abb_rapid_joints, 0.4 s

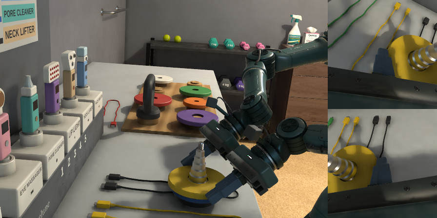R joints 77 2 -96 67 -153 62 82, 651 53 48, 79 5 -61, 6 -100 0, 0. L joints 72 41 -90 94 -159 59 79, 639 202 44, 80 6 -59, 7 -100 -1, 0. Torso joints 351. Base. Camera 901 820 434, -22 -93 -30, -97 21 6
T_ROB_R: MoveAbsJ [77.0,2.1,-95.9,67.5,-153.0,62.4,82.1], vmax, fine, tool0;
T_ROB_R: g_MoveTo 0.0;
T_ROB_L: MoveAbsJ [71.9,41.1,-90.0,94.2,-158.6,58.7,79.3], vmax, fine, tool0;
T_ROB_L: g_MoveTo 0.0;
Set_torso [350.8];
Set_base [0.0,0.0,0.0];

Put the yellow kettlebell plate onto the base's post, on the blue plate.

T_ROB_R: MoveAbsJ [82.5,5.9,-92.5,73.8,-147.2,66.9,78.2], vmax, fine, tool0;
T_ROB_R: g_MoveTo 0.3;
T_ROB_L: MoveAbsJ [79.0,44.1,-88.9,98.8,-150.9,61.8,74.8], vmax, fine, tool0;
